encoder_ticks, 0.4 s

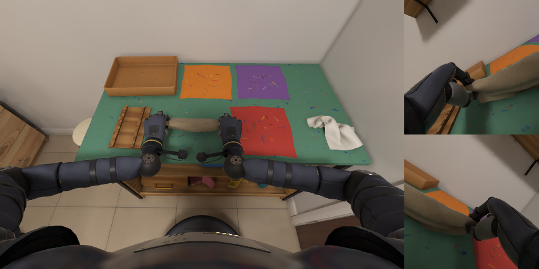R joints 34 34 -83 110 -43 -74 100, 520 -76 839, 67 6 -74, 75 -4 66, 1, tips 15 39 124, 21 55 126, 4 54 125, -12 49 122, -28 51 109. L joints 38 44 -87 112 -42 -72 107, 527 143 838, 67 -5 -74, -74 -6 -67, 3, tips 15 -38 123, 21 -54 125, 4 -58 125, -12 -51 121, -28 -53 109. Torso joints 708. Base. Head 0 58. Camera 119 0 1405, 53 0 -85, 0 -100 0
2433,2433,1102,3295,1562,1204,3180,1,15,39,124,21,55,126,4,54,125,-12,49,122,-28,51,109,2475,2548,1059,3321,1573,1232,3269,3,15,-38,123,21,-54,125,4,-58,125,-12,-51,121,-28,-53,109,708,0,0,2048,2049,2709

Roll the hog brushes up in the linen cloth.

2414,2434,1098,3301,1563,1199,3179,0,16,43,123,21,51,125,4,54,125,-12,49,122,-28,51,109,2460,2550,1056,3330,1585,1227,3263,0,15,-40,123,21,-52,124,4,-58,125,-12,-52,122,-28,-53,109,708,0,0,2048,2050,2708
